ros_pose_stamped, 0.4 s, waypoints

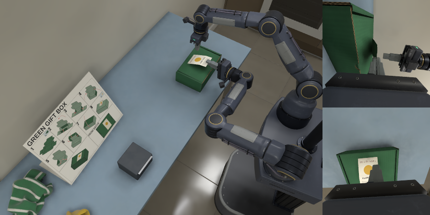R 627 -285 148, 0 0 -100, -14 -99 0, 0. L 543 -240 118, 94 -30 -15, 15 -5 99, 0. Base. Camera 360 784 1284, 22 -48 -85, -91 -41 0
right_pose: {position: {x: 0.6267, y: -0.2854, z: 0.1483}, orientation: {x: -0.998, y: 0.068, z: 0.000, w: 0.001}}
right_gripper: {position: 0.0000}
left_pose: {position: {x: 0.5427, y: -0.2403, z: 0.1181}, orientation: {x: 0.614, y: 0.447, z: 0.384, w: 0.525}}
left_gripper: {position: 0.0002}
base: {forward: 0.0000, left: 0.0000, turn_left: 0.000}

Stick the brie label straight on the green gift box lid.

right_pose: {position: {x: 0.6303, y: -0.2547, z: 0.1123}, orientation: {x: -0.998, y: 0.067, z: 0.000, w: 0.001}}
right_gripper: {position: 0.0034}
left_pose: {position: {x: 0.5394, y: -0.2425, z: 0.0970}, orientation: {x: 0.613, y: 0.452, z: 0.383, w: 0.522}}
left_gripper: {position: 0.0000}
base: {forward: 0.0000, left: 0.0001, turn_left: 0.000}
